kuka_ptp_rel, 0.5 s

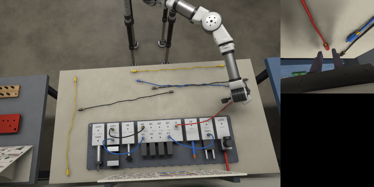R joints -54 96 121 48 97 86 64, 745 481 37, -30 49 -82, -86 -51 0, 28. Torso joints 619. Base. Camera 1089 -66 1110, -33 -3 -94, 5 100 -4

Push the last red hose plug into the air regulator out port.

PTP_REL {A1 0.83, A2 -2.05, A3 0.59, A4 -1.78, A5 0.45, A6 -1.01, A7 -0.49}
